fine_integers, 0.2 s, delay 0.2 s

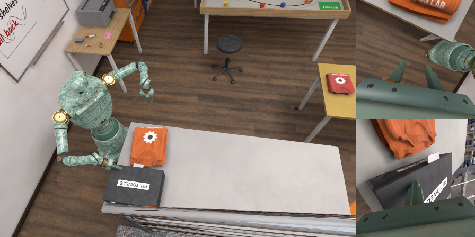R 667 -195 139, 60 38 -70, 58 39 71, 0. L 402 371 176, 5 -16 -99, -76 -64 6, 51. Base. Camera 1500 -251 1766, -41 34 -85, 74 66 -9
66735,-19476,13861,12332,22832,9516,0,40187,37143,17572,27395,-12659,1734,5051,0,0,0

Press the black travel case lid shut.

66752,-19548,12970,12385,22909,9412,0,40246,37104,17575,27398,-12659,1720,5051,12,-17,0
